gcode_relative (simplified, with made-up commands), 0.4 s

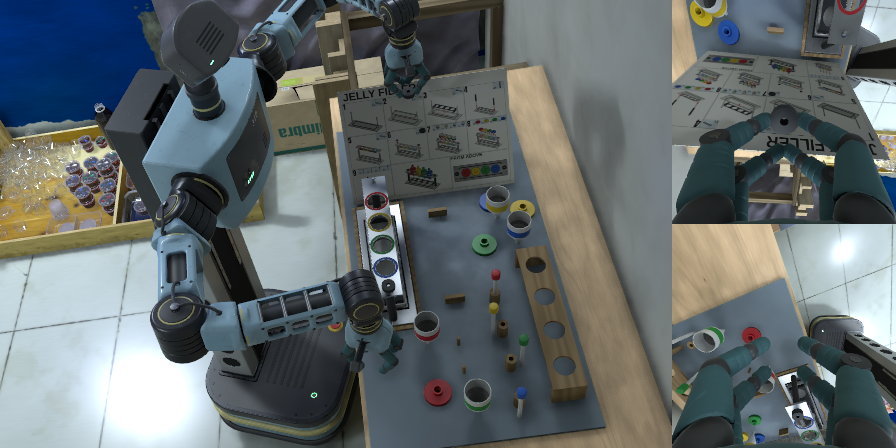R 461 -360 245, 0 -1 -100, -100 1 0, 27, tips 18 -22 131, 19 22 131, -19 22 131, -19 -22 131. L 382 319 304, 0 0 -100, -92 -39 0, 22, tips 19 19 130, 19 -19 130, -19 -6 127, -19 6 127. Base. Camera 764 -1027 1601, -27 56 -79, 96 26 -14

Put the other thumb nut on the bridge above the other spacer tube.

T1 G91 G1 X-0.2 Y-0.3 Z0.0 A0.0 B0.0 C0.0 S27.4
T2 G91 G1 X-35.8 Y-30.2 Z-7.4 A0.2 B0.1 C-8.5 S6.9
